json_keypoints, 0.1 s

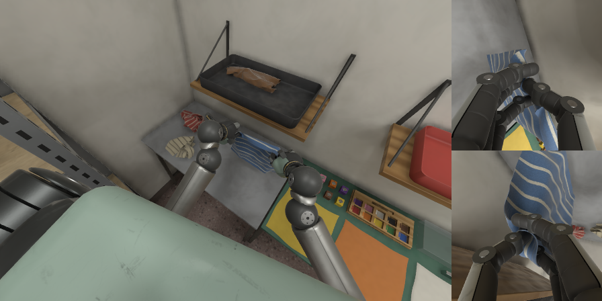R 525 -28 284, 71 25 -65, -63 63 -45, 0, tips 0 -3 143, 23 -9 142, 0 12 150, -23 -4 144. L 573 184 286, 72 -6 -69, 55 -54 63, 0, tips 0 3 141, 23 5 142, 0 -10 150, -23 10 142. Base. Head 23 54. Camera 122 28 814, 53 23 -81, 39 -92 0
{"right": {"points": [439.2, -58.3, 362.3, 531.2, -34.5, 288.3, 518.5, -21.8, 279.4], "thumb": [0.0, -3.2, 143.5], "index": [23.0, -8.7, 141.5], "middle": [0.0, 11.7, 150.2], "ring": [-23.0, -4.2, 144.1]}, "left": {"points": [486.0, 190.8, 368.4, 578.3, 178.2, 292.1, 567.2, 189.1, 279.5], "thumb": [0.0, 3.3, 141.1], "index": [23.0, 5.1, 141.9], "middle": [0.0, -10.4, 149.8], "ring": [-23.0, 9.9, 141.8]}, "base": [0.0, 0.0, 0.000], "head": [0.397, 0.950]}

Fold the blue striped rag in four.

{"right": {"points": [438.0, -58.6, 362.4, 530.3, -34.7, 288.8, 517.7, -22.0, 279.8], "thumb": [0.0, 14.0, 133.0], "index": [23.0, -9.6, 141.1], "middle": [0.0, -9.5, 141.3], "ring": [-23.0, -8.7, 141.4]}, "left": {"points": [484.6, 191.3, 368.2, 577.0, 178.7, 291.9, 565.9, 189.6, 279.3], "thumb": [0.0, -7.7, 134.5], "index": [23.0, 5.0, 141.7], "middle": [0.0, 9.3, 140.6], "ring": [-23.0, 10.2, 141.7]}, "base": [-0.1, 0.1, 0.000], "head": [0.395, 0.948]}
